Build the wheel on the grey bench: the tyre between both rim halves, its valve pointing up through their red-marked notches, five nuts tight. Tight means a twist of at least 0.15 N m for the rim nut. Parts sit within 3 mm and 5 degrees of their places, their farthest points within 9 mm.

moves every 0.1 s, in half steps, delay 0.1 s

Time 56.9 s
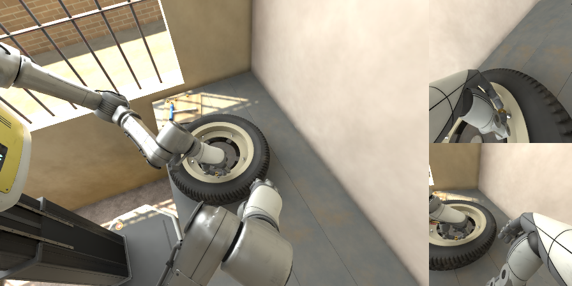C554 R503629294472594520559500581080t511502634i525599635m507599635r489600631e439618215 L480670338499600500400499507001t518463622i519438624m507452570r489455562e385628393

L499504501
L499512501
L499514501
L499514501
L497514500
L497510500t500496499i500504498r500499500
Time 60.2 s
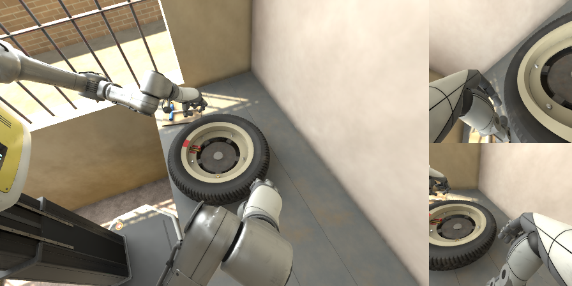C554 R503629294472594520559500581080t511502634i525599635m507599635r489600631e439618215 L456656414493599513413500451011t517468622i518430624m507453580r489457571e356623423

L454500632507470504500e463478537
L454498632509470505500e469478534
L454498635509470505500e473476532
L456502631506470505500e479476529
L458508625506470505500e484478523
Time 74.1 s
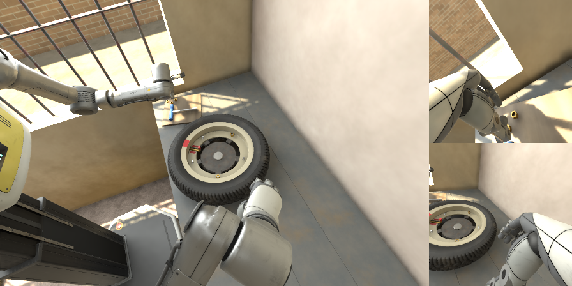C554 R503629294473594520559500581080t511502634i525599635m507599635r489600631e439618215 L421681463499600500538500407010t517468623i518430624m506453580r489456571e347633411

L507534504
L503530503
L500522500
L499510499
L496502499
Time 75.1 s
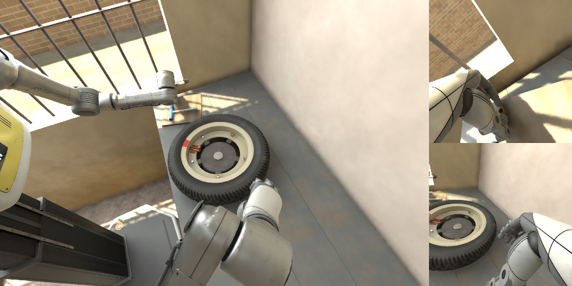C554 R503629294472594520559500581080t511502634i525599635m507599635r489600631e439618215 L422688463500600500538500407004t517463623i518434624m506453580r489456571e349633409

Lt501494500i501505500
Lt500498499i500502499
Lt500496498i501505497m500500498r500500498
Lm500500496r500500497
Lt501495498i501506498r500500497
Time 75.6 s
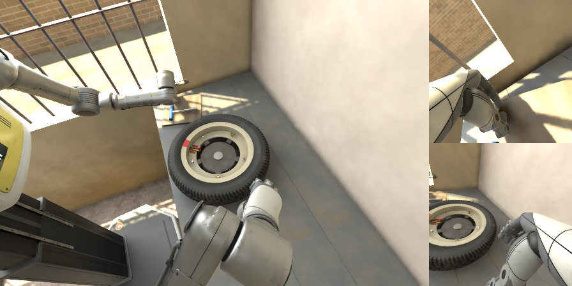C554 R503629294472594520559500581080t511502634i525599635m507599635r489600631e439618215 L422688463500600500538500407000t518460622i519436623m506453577r489456569e349633409

Lt500495498m500500497r500500497
Lt500495498m500500497r500500497
Lt500495499m500500497r500500497
Lt500495499m500500497r500499497
L500494500t500495499m500500497r500499497
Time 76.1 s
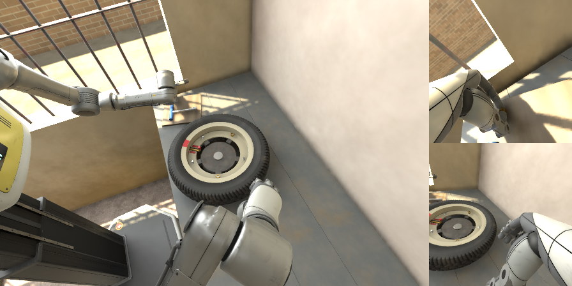C554 R503629294472594520559500581080t511502634i525599635m507599635r489600631e439618215 L422688463500600500538500407000t518460622i519436624m507453573r489456565e349633409

L500484500
L500472497500504500500m500499498r500499498
L502458491500512500500e486492515
L506438484500526500500
L512416475500540500500
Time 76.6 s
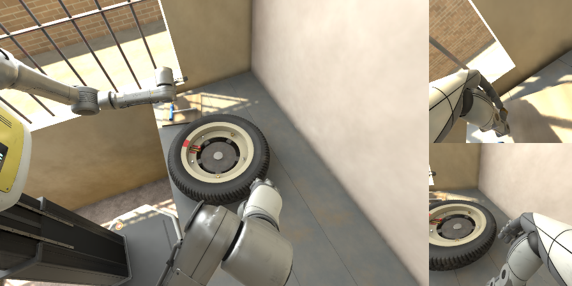C554 R503629294472594520559500581080t511502634i525599635m507599635r489600631e439618215 L423679462500600500528501404000t518460622i519437624m507452569r489454561e345632412

L517406467500550500500t500496498i500504498r500500501
L520406458500558500500t500496498e468478538
L522422441499568499500t500496498e463474540
L526452418497578500500e460478531
L529478401499586501500t500496499e461480527
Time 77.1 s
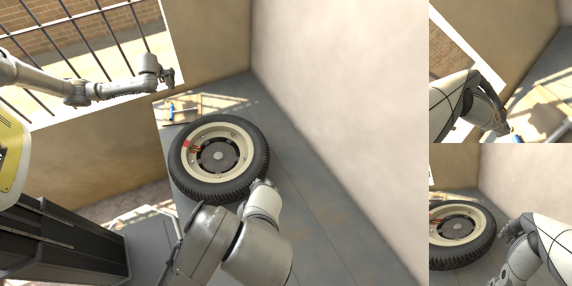C554 R503629294472594520559500581080t511502634i525599635m507599635r489600631e439618215 L430658447500600501469501405000t518459622i519437624m507452569r489454562e335627421

L530492394497588500500e467478527
L531498393497588500500e476476529
L530500391497588500500t500495498i501505498r500500499e489472533
L530500391496588499500e501468537
L530500391496588499500e516466539
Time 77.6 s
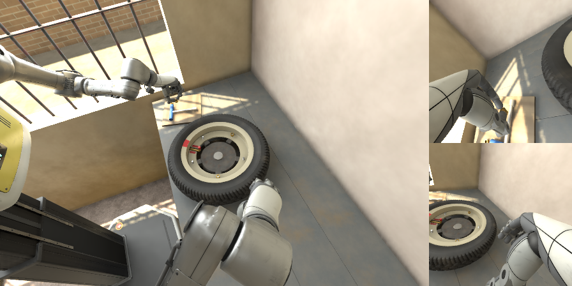C554 R503629294472594520559500581080t511502634i525599635m507599635r489600631e439618215 L438657418499600501409500458000t518459622i519437624m507452569r489454562e330620429

L530500391497588497500e533462541
L531500393497588500500e551460542
L531498393497588500500
L532498391496588499500
L531498393496588499500
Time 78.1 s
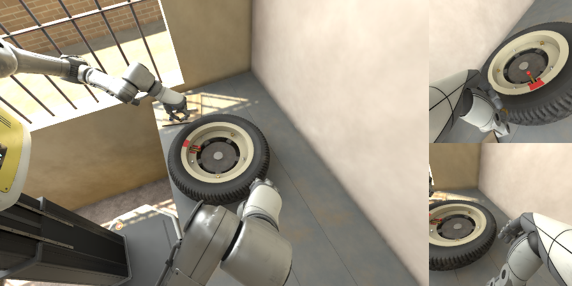C554 R503629294473594520559500581080t511502634i525599635m507599635r489600631e439618215 L446657388500600502408499539000t518459622i519437624m507452569r489454561e346610439

L531498393497588500500
L531498393496588502500
L532498391496588502500
L526512407497574500500
L519536436499552501500
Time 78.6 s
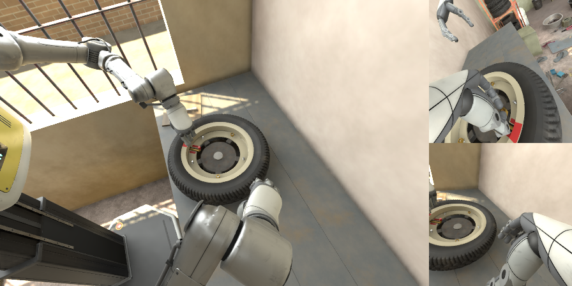C554 R503629294472594520559500581080t511502634i525599635m507599635r489600631e439618215 L454659360500600501463499593000t518459622i519437624m507452569r489454561e378598437

L510550466499528501500
L501548487499510499500
L496536499499502499500
L497516503t500496499
Lt500497499i501503498m500501501r500500502
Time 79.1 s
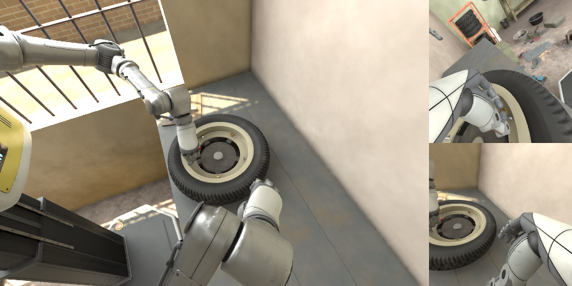C554 R503629294473594520559500581080t511502634i525599635m507599635r489600631e439618215 L455669356500600500476500597000t518459622i519437624m507452569r489454561e384601432

Lt500497499m500501503
Lt500497499r500501503
L499502501t500497499i500503499m500500502
L500508503
L500512503
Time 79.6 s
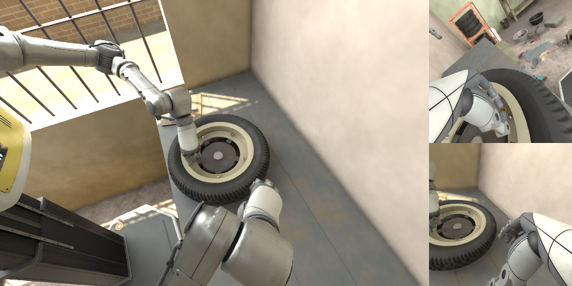C554 R503629294472594520559500581080t511502634i525599635m507599635r489600631e439618215 L456670356500600500476500597000t518459622i519437624m507453572r489455565e384602431

L499514501
L499512499
L499510499
L497506500t500498499i500501499
Lt500499500i500499500
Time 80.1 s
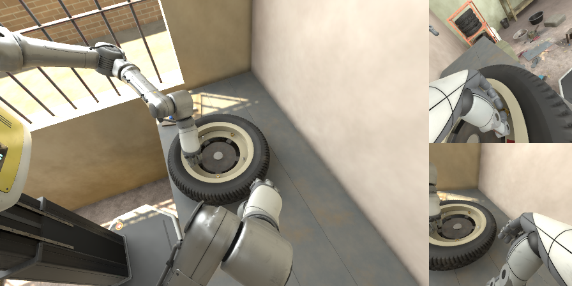C554 R503629294472594520559500581080t511502634i525599635m507599635r489600631e439618215 L456673356500600500476500597000t518460623i519438623m507453572r489455565e384603430

Lt500499500
Lt500501500i500498501
hold
Lt500502500i500498500
Lt499505500i499496500
L497500500t499505500
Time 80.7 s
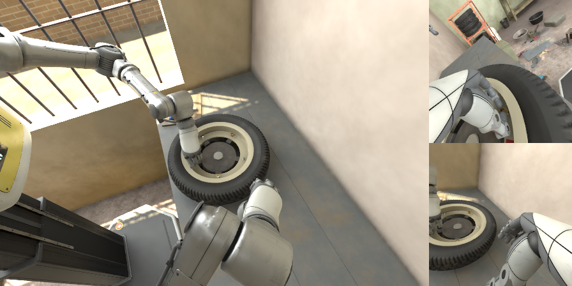C554 R503629294472594520559500581080t511502634i525599635m507599635r489600631e439618215 L456674356500600500476500597005t517464622i519433624m507453573r489455565e384603430

Lt499504500i499498500m500500501r500500501
Lm500500504r500501504
Li500501500m500500502r500501505
Lm500500502r500501504
Lm500500502
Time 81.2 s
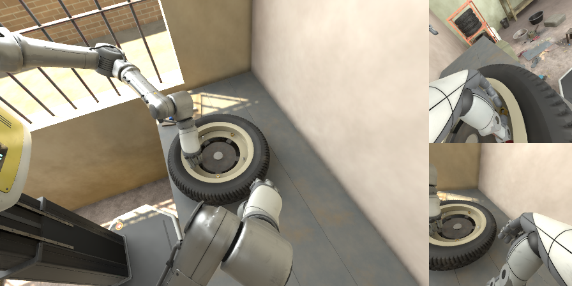C554 R503629294472594520559500581080t511502634i525599635m507599635r489600631e439618215 L456674356500600500476500597008t517467622i518432624m507453575r489457570e384603430

Lr500500501
Lm500500502r500500501
Lm500500502
Lm500500502
L496498502m500500503
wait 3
L497472500t500502500i500498500
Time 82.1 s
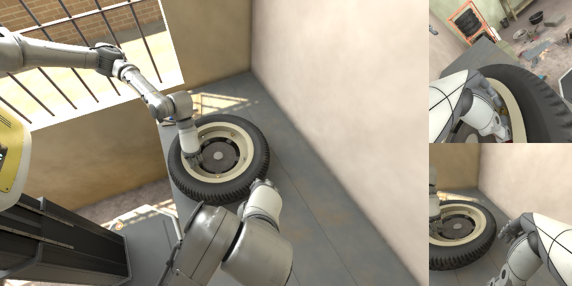C554 R503629294472594520559500581080t511502634i525599635m507599635r489600631e439618215 L456674356500600500476500597008t517467622i518432624m507453580r489457571e383603430

L496444502
L495424512500496500500
L490420526500488500500
L478446553500476500500
L468480579500464500500
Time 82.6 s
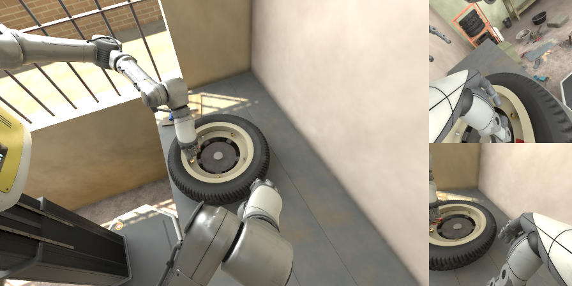C554 R503629294472594520559500581080t511502634i525599635m507599635r489600631e439618215 L454657362500600501466499594010t517468622i518430624m507453581r489457571e378596439

L472496572499468501500
L481498547499478501500
L491500522500490500500
L496500507
hold
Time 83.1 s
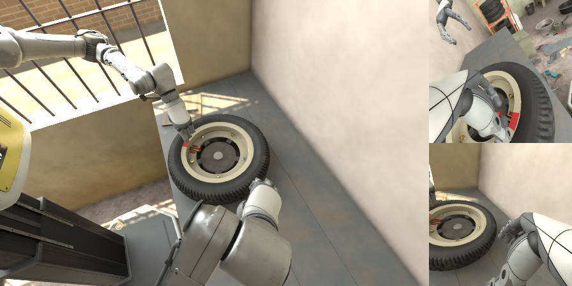C554 R503629294472594520559500581080t511502634i525599635m507599635r489600631e439618215 L450657373500600500450500587010t517468622i518430624m507453581r489457571e367595444

hold
Le498512493
Le486544476
L499498499e477574457
Le475586442
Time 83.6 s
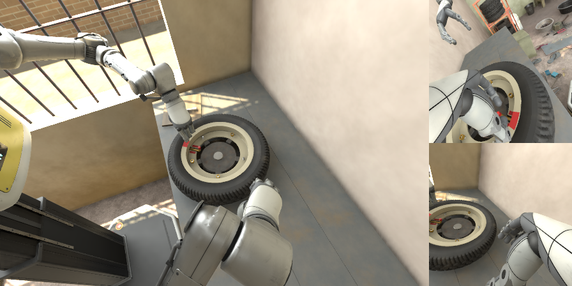C554 R503629294472594520559500581080t511502634i525599635m507599635r489600631e439618215 L450657373500600500451500587010t517468622i518430624m507453581r489457571e364604440

Le476586432
Le481584423
Le488582413
L497500500e493576404
Le500568400
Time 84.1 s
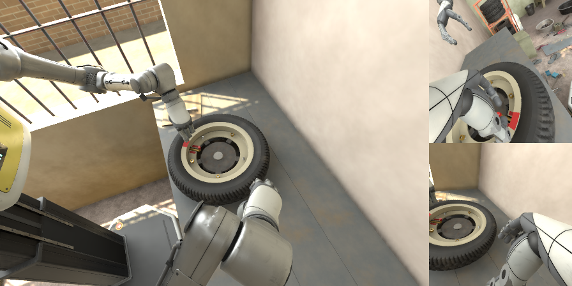C554 R503629294472594520559500581080t511502634i525599635m507599635r489600631e439618215 L450657373500600499451500587010t517468622i518430624m507453581r489457571e358626418

Le507560392
Le515550386
Le522540384
L499500499e525528393
Le520514431
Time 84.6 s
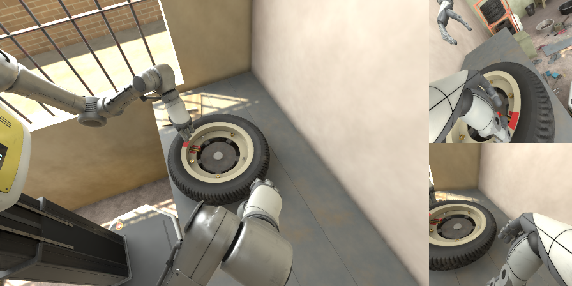C554 R503629294472594520559500581080t511502634i525599635m507599635r489600631e439618215 L450657373500600499450501587010t517468622i518430624m507453581r489457571e361639388

hold
hold
L477498560501474501500e457494561
L458498616500448500500e418494585
L448498639500438497500e417498551
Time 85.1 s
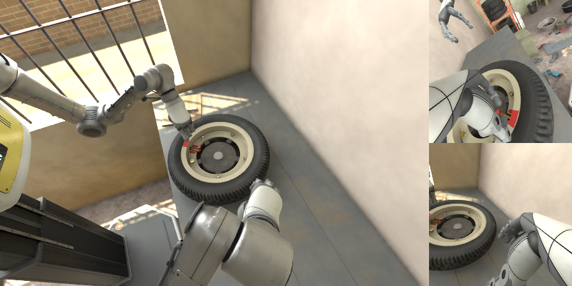C554 R503629294472594521559500581080t511502634i525599635m507599635r489600631e439618215 L447657382499600501439499579011t517468622i518430624m507453581r489457571e353639395

L447498637501438499500e431504515
L450498634501438499500e446502505
L451498632500438500500e456502503
L452498635501438501500e466500504
L450500636503438500500e475498504
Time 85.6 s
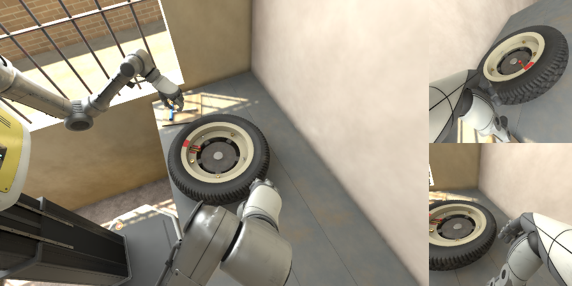C554 R503629294472594520559500581080t511502634i525599635m507599635r489600631e439618215 L434656419500600499405500533011t517468622i518430624m507453581r489457571e338639397

L450500636503438500500e483498504
L450506631503440500500e492500503
L456530606503450500500e495502493
L463556578503460500500
L471572552501470501500
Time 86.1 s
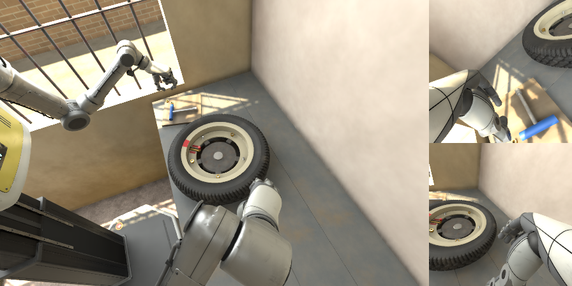C554 R503629294473594520559500581080t511502634i525599635m507599635r489600631e439618215 L422661452500600500402500481011t517468622i518430624m507453581r489457571e334640396

L476576535501480501500
L483564525503486500500
L488548516503490500500
L493526507503494500500
hold
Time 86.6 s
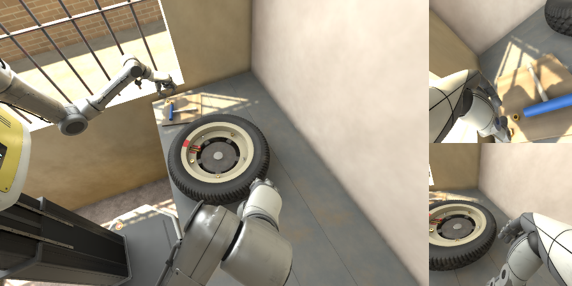C554 R503629294473594520559500581080t511502634i525599635m507599635r489600631e439618215 L417677460500600500406500466011t517468622i518430624m507453581r489457571e333641393

hold
hold
hold
hold
L500498497
hold
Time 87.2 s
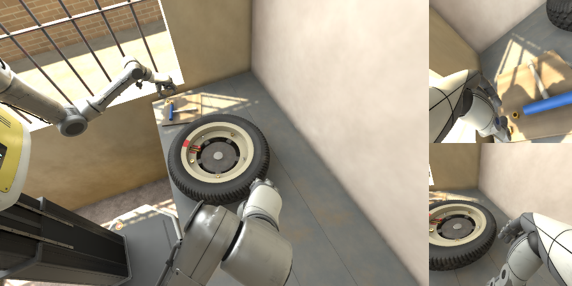C554 R503629294472594520559500581080t511502634i525599635m507599635r489600631e439618215 L417678460500600501406500465011t517468622i518430624m507453581r489457571e333641392

hold
hold
L500514494
L502528491
L501534490
L501536490
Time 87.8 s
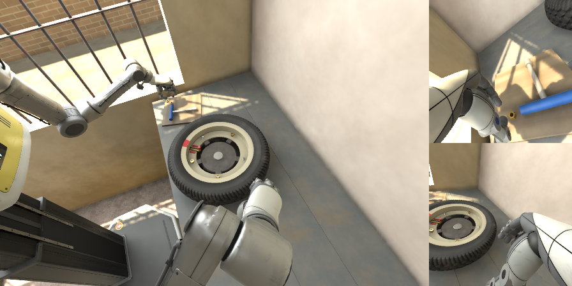C554 R503629294472594520559500581080t511502634i525599635m507599635r489600631e439618215 L418682459500600501406500465011t517468622i518430624m507453581r489457571e333641390

L500532494
L499524499
L497512500
hold
hold
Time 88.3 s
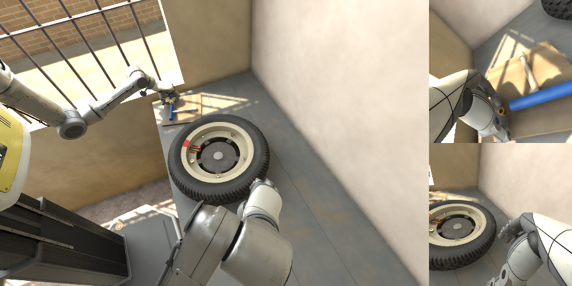C554 R503629294472594520559500581080t511502634i525599635m507599635r489600631e439618215 L418688458500600501406500465011t517468622i518430624m507453581r489457571e333642389

Lt500498500i500502500
Lt501495500i500505500
Li500505500
Lt501495500i501505500
Lt501495500i501505500
Lt501495500i501506500
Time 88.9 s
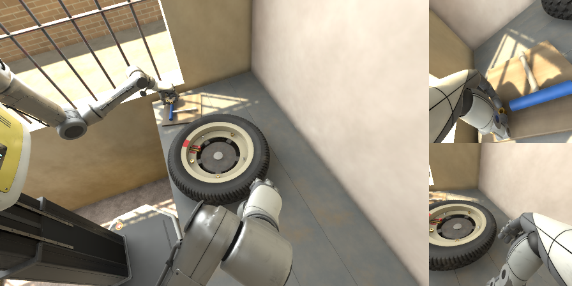C554 R503629294472594520559500581080t511502634i525599635m507599635r489600631e439618215 L418688458500600501406500465002t517462623i519436624m507453580r489457571e333642389

Lt500498499i500503498m500500499
Lt500496498i500505497m500500497r500500497
Lm500500496
Lt501494498i501505498r500500497
Lm500500497r500500497
